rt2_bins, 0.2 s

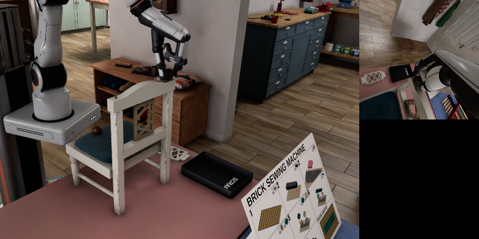R 635 -174 1145, 0 -1 -100, 92 39 0, 2, tips 0 51 177, 41 86 178, 10 63 98, -14 58 88, -31 58 79. Base. Camera 955 -1099 1460, -26 86 -44, 95 31 5

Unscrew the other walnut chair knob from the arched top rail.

0 128 128 128 128 128 128 228 138 123 128 119 133 128 128 128 128 128 128 128 128 128 128 128 128 128
